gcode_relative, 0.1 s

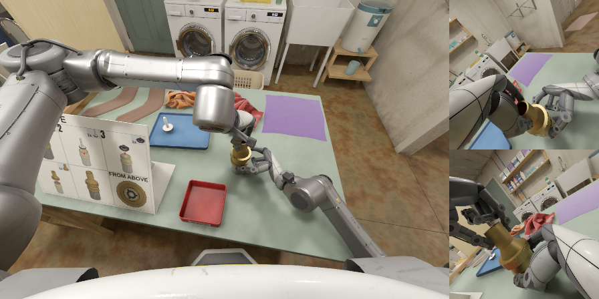R 465 -69 77, 25 92 -31, 97 -26 0, 56, tips 13 18 134, 25 89 138, 7 92 135, -11 46 61. L 469 -66 160, 0 -1 -100, -82 57 -1, 15, tips 15 -30 133, 18 -74 136, 7 -48 68, -11 -46 60. Camera 129 -2 592, 59 -2 -80, -3 -100 0

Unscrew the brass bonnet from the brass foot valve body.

T1 G91 G1 X0.0 Y0.1 Z0.0 A0.0 B0.0 C0.0 S41.4
T2 G91 G1 X0.0 Y0.0 Z0.9 A-0.2 B0.2 C12.8 S0.6
